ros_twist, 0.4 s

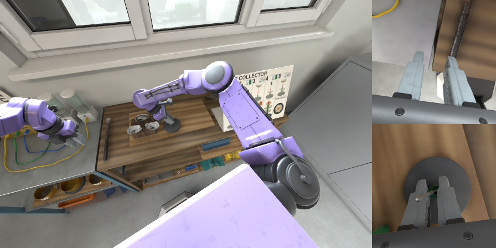R 534 -170 63, -17 -47 -86, -95 33 0, 15. L 564 252 136, 5 0 -100, -22 -98 -1, 29. Camera 115 -36 621, 51 -29 -81, -48 -87 0

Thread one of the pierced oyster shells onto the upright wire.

right_twist: {linear: {x: 0.000, y: 0.001, z: -0.002}, angular: {x: -0.01, y: 0.00, z: 0.00}}
right_gripper: {position: 0.032}
left_twist: {linear: {x: 0.000, y: 0.000, z: 0.000}, angular: {x: 0.00, y: 0.00, z: 0.00}}
left_gripper: {position: 0.029}
